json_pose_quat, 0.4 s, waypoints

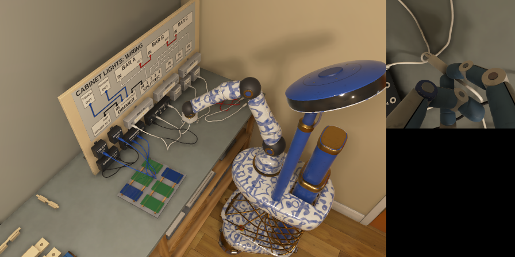R 550 21 74, 29 -42 -86, -50 70 -51, 12, tips 0 28 103, 7 -1 142, -7 -1 142. Base. Camera -148 976 1360, 38 -53 -76, -82 -57 0
{"arm": {"position": [0.550, 0.021, 0.074], "rotation": [0.077, -0.295, 0.918, -0.252], "gripper": 0.012, "thumb": [0.000, 0.028, 0.103], "index": [0.007, -0.001, 0.142], "middle": [-0.007, -0.001, 0.142]}, "base": [0.000, 0.000, 0.000]}

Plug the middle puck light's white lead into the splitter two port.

{"arm": {"position": [0.593, 0.033, 0.074], "rotation": [0.129, -0.511, 0.820, -0.222], "gripper": 0.015, "thumb": [0.000, 0.028, 0.102], "index": [-0.008, -0.003, 0.132], "middle": [0.008, -0.002, 0.133]}, "base": [0.000, -0.001, 0.000]}
